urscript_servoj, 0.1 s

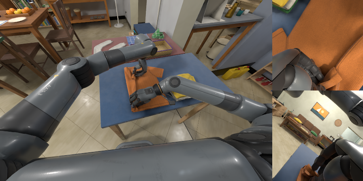R joints 20 68 -37 134 117 -45 -61, 350 -29 27, -6 49 -87, -14 86 50, 13, tips 17 32 124, 25 61 125, 6 61 124, -14 61 121. L joints 83 12 -73 60 83 -87 -40, 598 -52 30, 14 60 -78, 19 76 62, 10, tips 17 -34 123, 25 -61 125, 6 -60 124, -14 -60 121. Torso joints 535. Camera 122 -7 499, 57 -6 -82, -10 -99 0
servoj([0.3501, 1.1824, -0.6533, 2.3470, 2.0425, -0.7865, -1.0644]) # right
rq_move(220) # right
set_thumb([0.017, 0.032, 0.124]) # right
set_index([0.025, 0.061, 0.125]) # right
set_middle([0.006, 0.061, 0.124]) # right
set_ring([-0.014, 0.061, 0.121]) # right
servoj([1.4540, 0.2034, -1.2825, 1.0491, 1.4403, -1.5208, -0.7003]) # left
rq_move(228) # left
set_thumb([0.017, -0.034, 0.123]) # left
set_index([0.025, -0.061, 0.125]) # left
set_middle([0.006, -0.060, 0.124]) # left
set_ring([-0.014, -0.060, 0.121]) # left
set_torso([0.535])

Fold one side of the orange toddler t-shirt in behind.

servoj([0.3488, 1.1858, -0.6473, 2.3488, 2.0479, -0.7884, -1.0645]) # right
rq_move(206) # right
set_thumb([0.017, 0.028, 0.123]) # right
set_index([0.025, 0.065, 0.125]) # right
set_middle([0.006, 0.065, 0.124]) # right
set_ring([-0.014, 0.066, 0.121]) # right
servoj([1.4566, 0.1998, -1.2811, 1.0442, 1.4413, -1.5227, -0.7015]) # left
rq_move(208) # left
set_thumb([0.017, -0.029, 0.123]) # left
set_index([0.025, -0.065, 0.125]) # left
set_middle([0.006, -0.065, 0.124]) # left
set_ring([-0.014, -0.065, 0.121]) # left
